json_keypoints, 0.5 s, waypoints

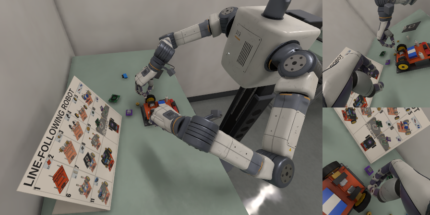R 553 -39 118, -2 -7 -100, 98 21 -4, 4, tips 15 35 124, 23 52 124, 6 57 126, -10 42 56, -22 42 51. L 537 210 188, 13 -31 -94, -36 87 -34, 11, tips 15 -29 124, 15 -66 126, 6 -43 74, -10 -40 65, -21 -39 59. Base. Camera 646 549 657, -20 -65 -73, -97 25 4
{"right": {"points": [556.2, -30.3, 237.3, 541.6, -41.8, 118.1, 565.4, -36.6, 117.2], "thumb": [15.2, 35.3, 124.2], "index": [23.2, 52.5, 124.4], "middle": [6.2, 56.9, 125.9], "ring": [-10.1, 42.4, 56.1], "little": [-21.9, 41.9, 50.7]}, "left": {"points": [520.7, 247.7, 300.4, 531.2, 223.5, 182.4, 542.1, 196.8, 192.8], "thumb": [15.1, -29.0, 124.2], "index": [15.0, -66.1, 126.2], "middle": [6.4, -43.2, 74.5], "ring": [-9.6, -40.3, 65.5], "little": [-21.5, -38.9, 59.3]}, "base": [0.0, 0.0, 0.000]}

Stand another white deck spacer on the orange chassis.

{"right": {"points": [552.8, -23.5, 233.9, 544.8, -38.5, 114.7, 564.3, -34.3, 114.5], "thumb": [14.6, 44.3, 121.3], "index": [23.2, 51.4, 124.4], "middle": [5.8, 49.8, 122.7], "ring": [-10.2, 42.6, 55.8], "little": [-21.4, 41.7, 51.0]}, "left": {"points": [520.7, 247.3, 300.5, 531.2, 223.3, 182.3, 542.2, 196.3, 192.9], "thumb": [15.2, -29.1, 124.2], "index": [14.8, -65.8, 126.1], "middle": [6.3, -43.2, 74.6], "ring": [-9.7, -40.4, 65.7], "little": [-21.1, -39.7, 58.7]}}
